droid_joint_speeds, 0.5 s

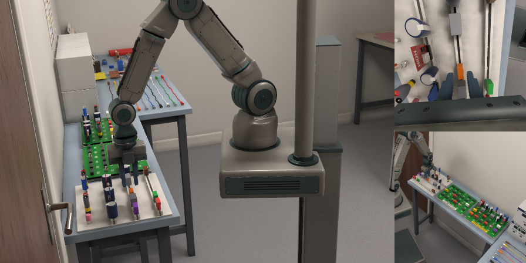R joints -29 30 -4 122 4 28 93, 442 182 71, 1 0 -100, -95 -32 -1, 25. Torso joints 575. Base. Camera 104 1454 725, 9 -93 -36, -100 -7 -6

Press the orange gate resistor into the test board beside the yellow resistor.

[0.00, 0.05, 0.00, -0.01, 0.01, -0.04, 0.00, 0.77, 0.000, 0.000, 0.000, 0.000]
